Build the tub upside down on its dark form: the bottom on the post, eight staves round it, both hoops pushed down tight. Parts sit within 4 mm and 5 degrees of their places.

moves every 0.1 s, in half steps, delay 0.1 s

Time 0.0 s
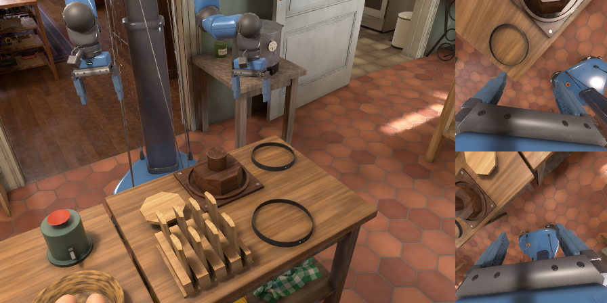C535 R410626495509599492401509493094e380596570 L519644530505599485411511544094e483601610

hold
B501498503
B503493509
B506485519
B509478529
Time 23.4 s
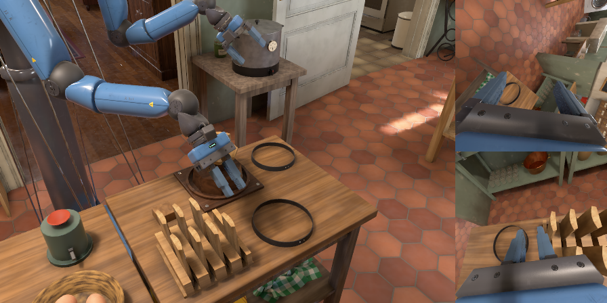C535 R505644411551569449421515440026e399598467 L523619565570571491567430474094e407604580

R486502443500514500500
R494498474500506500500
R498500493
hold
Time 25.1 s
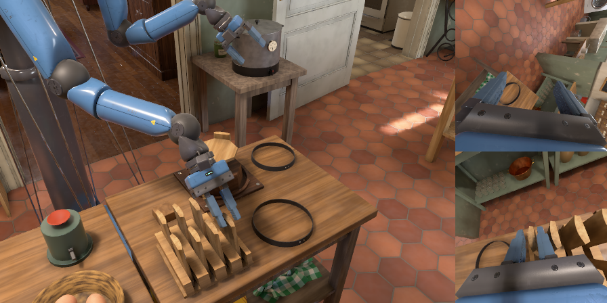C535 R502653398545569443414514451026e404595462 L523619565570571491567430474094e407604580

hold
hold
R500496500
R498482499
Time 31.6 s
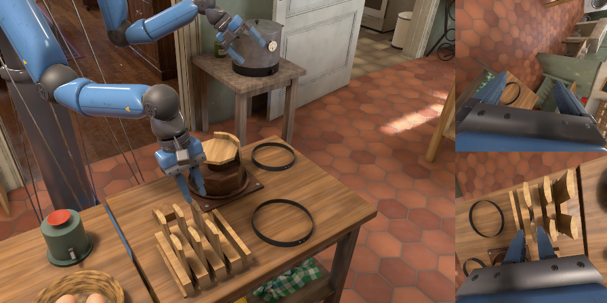C535 R481646411525596486415515450026e398597460 L523618565570571491567430474094e407604580

hold
hold
hold
R502512501
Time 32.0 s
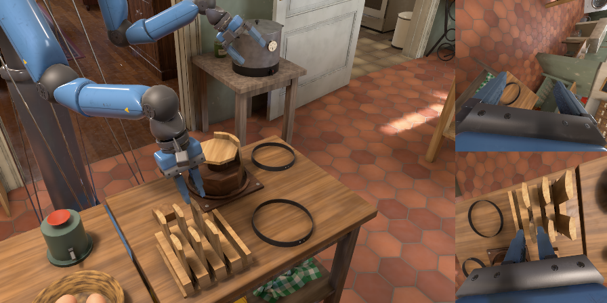C535 R481646411525596486415514450026e398597460 L523619565570571491567430474094e407604580

R503526503
R505536503
R505540503
R503528503
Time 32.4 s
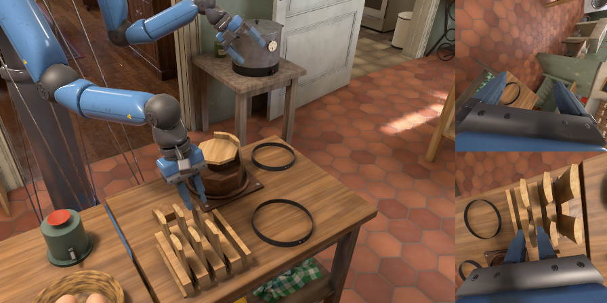C535 R482652411524596486415514450026e398597460 L523619565570571491567430474094e407604580

R501512502501502498474
hold
R498500499500500500500
hold
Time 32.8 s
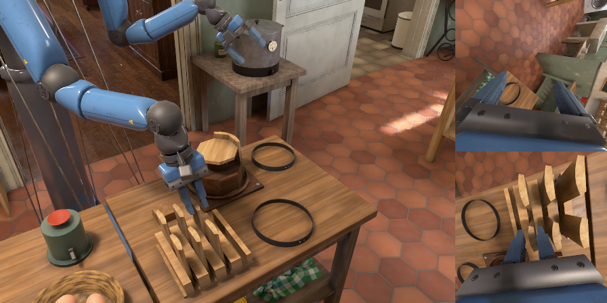C535 R482655412525596486414515451026e398597460 L523619565570571491567430474094e407604580

hold
hold
R500496500
R498484499
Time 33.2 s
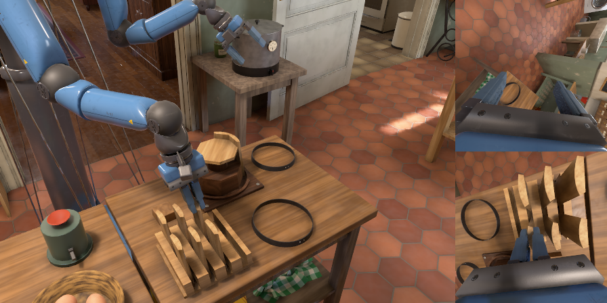C535 R482655412525596486414515450012e398597460 L523619565570571491567430474094e407604580

R494466498
R493444496
R495434497
R512448509502508501500
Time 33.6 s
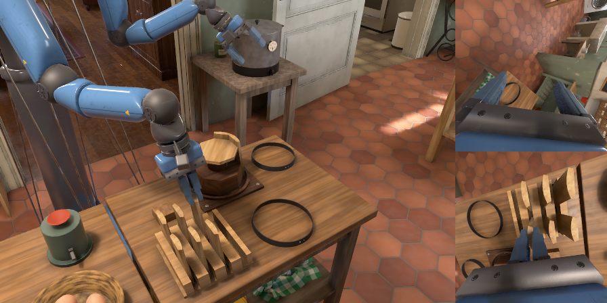C535 R481646411525596486414515450012e398597460 L523619565570571491567430474094e407604580

R529472522501522502500
R535490532499542502500
R530498537499558502500
R516500541500566500500
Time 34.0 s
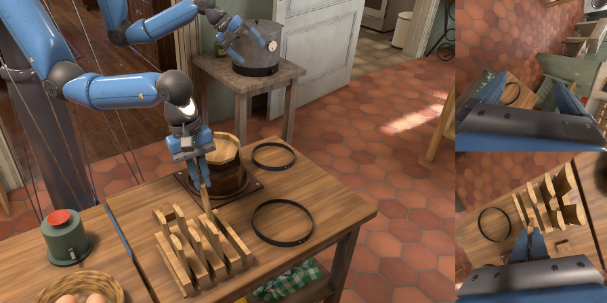C535 R487640416520596481405514472012e403595461 L523619565570571491567430474094e407604580

R503498544500568500500
R497498545500568500500
R497498545500568500500
R499500545500570500500
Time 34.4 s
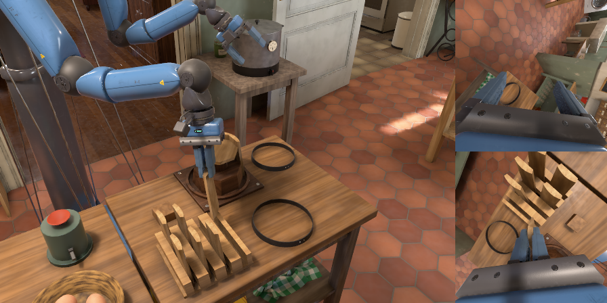C535 R488640426508596473403514522012e407594465 L523619565570571491567430474094e407604580

R501500544500570500500
R503498544500568500500
R503500546502568501500
R501498546502570499500
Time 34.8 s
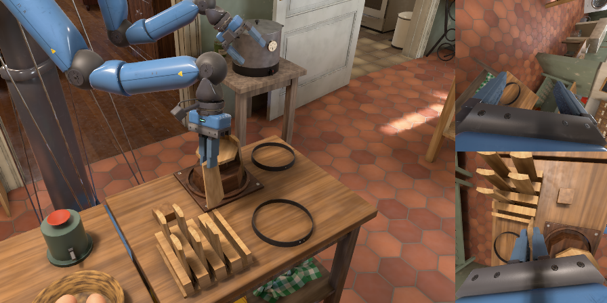C535 R489640435493596473427514567012e413591468 L523619565570571491567430474094e407604580

R501498544501570498500
R503500544500568500500
R501500544500568500500
R496506540500570500500
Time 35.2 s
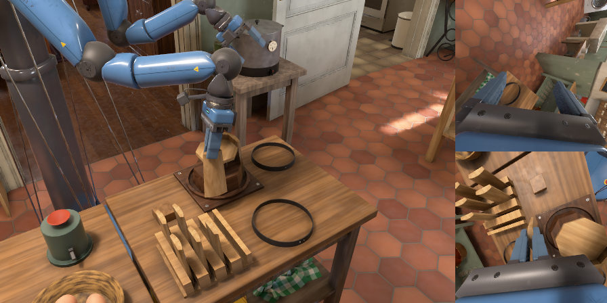C535 R489640445481596480471514595012e421587469 L523619565570571491567430474094e407604580

R489516536500568500500
R489524534500556500500
R489530534502542501500
R495526528502524499500
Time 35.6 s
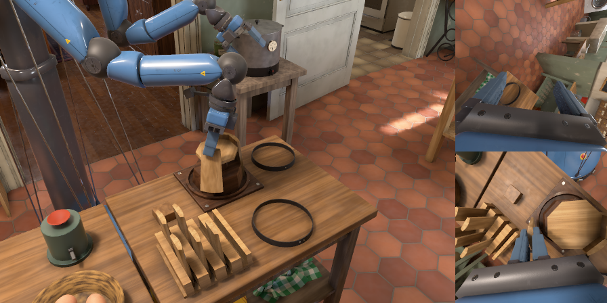C535 R487645453474596490516514598012e424585470 L523619565570571491567430474094e407604580

R500518516
R502508509
hold
hold
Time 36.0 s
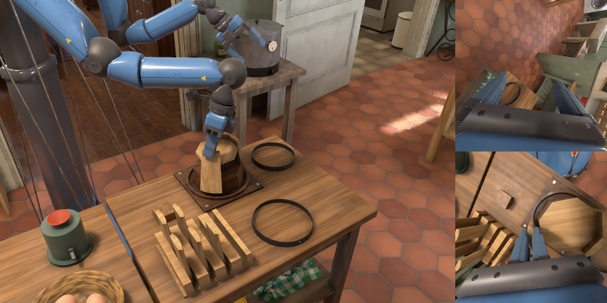C535 R487648457474596493522513597012e424585471 L523619565570571491567430474094e407604580

hold
R498504501498500499500
R498508506
R497514510498500501500
R497518510
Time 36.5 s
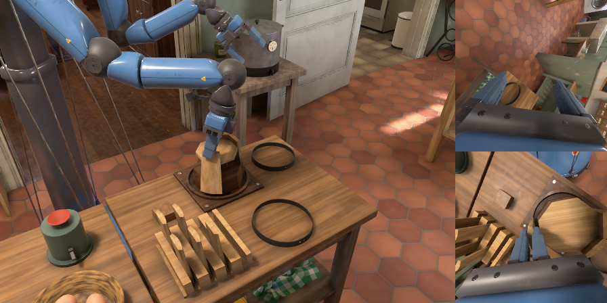C535 R487649457474596492522514596012e423585471 L523619565570571491567430474094e407604580

R500518508
R500516506
R499512502
R500510500500500500510
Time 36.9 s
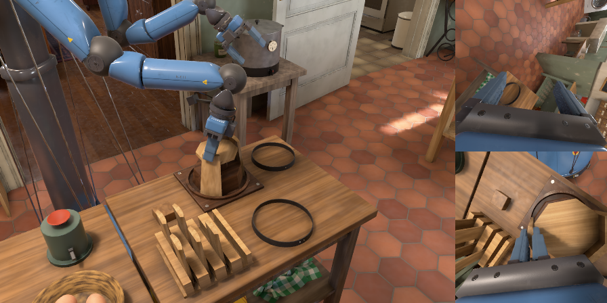C535 R487653459473596492522515596012e424584472 L523619565570571491567430474094e407604580

hold
hold
hold
hold
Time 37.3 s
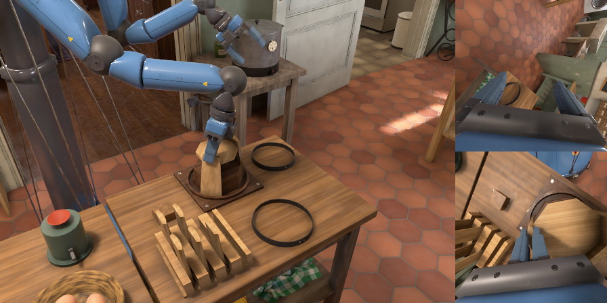C535 R487654459473596492522515596013e425584472 L523619565570571491567430474094e407604580

hold
R498500499
hold
hold
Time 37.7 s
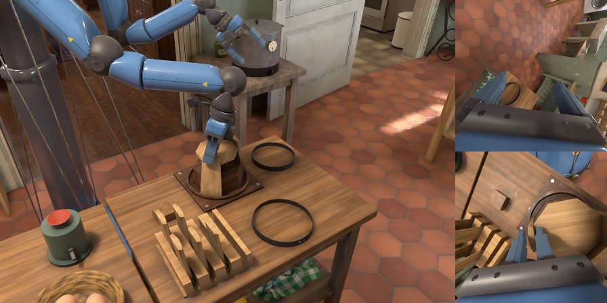C535 R487655459473596492522515596022e424584472 L523619565570571491567430474094e407604580

hold
R501484502
R503468503498502499504
R506460491498506493500
R511462472495512486500
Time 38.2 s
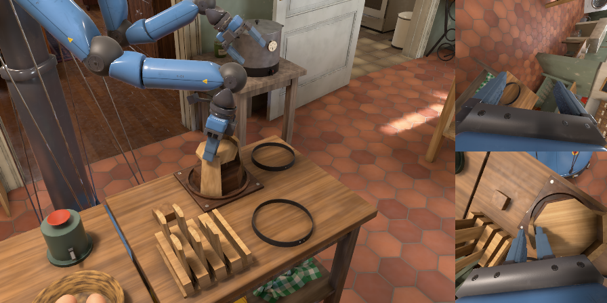C535 R487651459473596491523515596022e424584472 L523619565570571491567430474094e407604580

R520484437489524472500
R528506408485532463500
R526514391484536459500
R526510385482538456500
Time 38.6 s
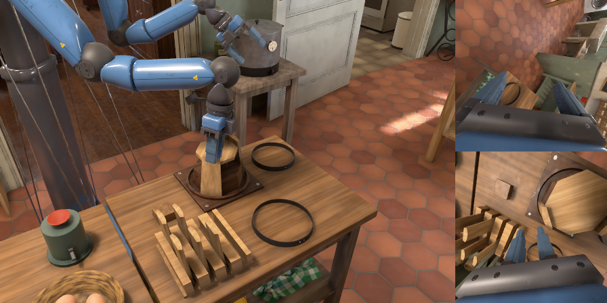C535 R491648447490599487541516590026e419588469 L523619565570571490567430474094e407604580

R518506383483536454500
R512500383481534454500
R503494385481534454500
R497488385481534454500
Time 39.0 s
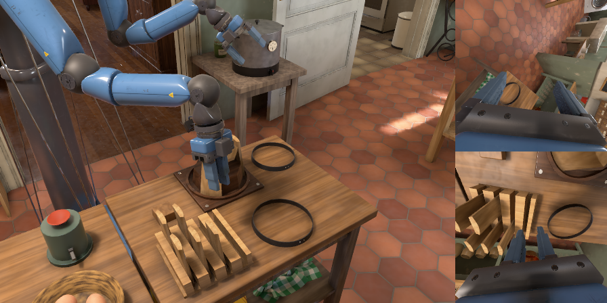C535 R495649421517595473568508573026e410593463 L523619565570571491567430474094e407604580

R490484388483532454500
R485480397484528457500
R487484424488520468500
R491490454490512481500
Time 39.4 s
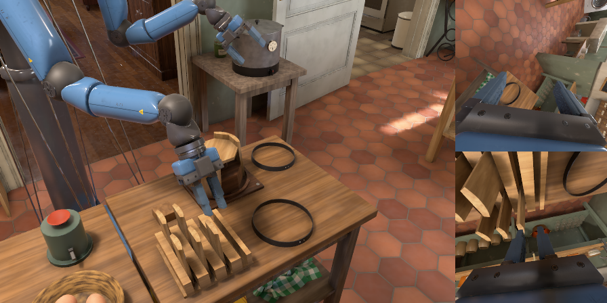C535 R493646398538581455583491554026e400597461 L523619565570571491567430474094e407604580

R497494481494506490500
hold
hold
hold
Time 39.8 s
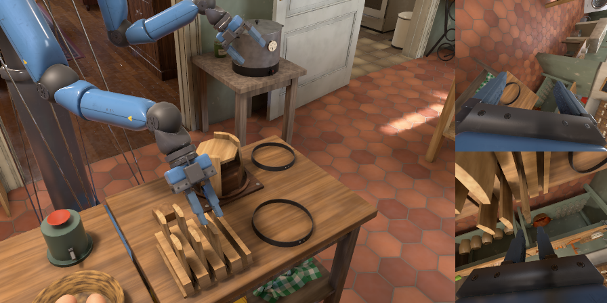C535 R492644392543575450585485550026e398597461 L523619565570571491567430474094e407604580

R500514500501500502500
R499530502
R503538503
R505540503
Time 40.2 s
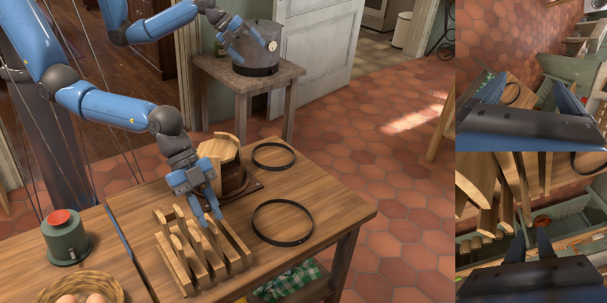C535 R492647392542576450585486550026e398597460 L523619565570571491567430474094e407604580

R503526503
R499512502500500500474
hold
R500500500
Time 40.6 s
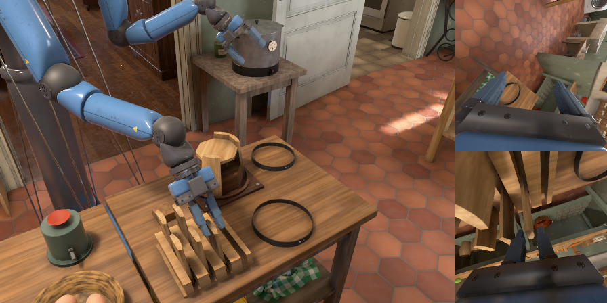C535 R493653392542576450586486550026e399597460 L523619565570571491567430474094e407604580

hold
hold
hold
R498498499
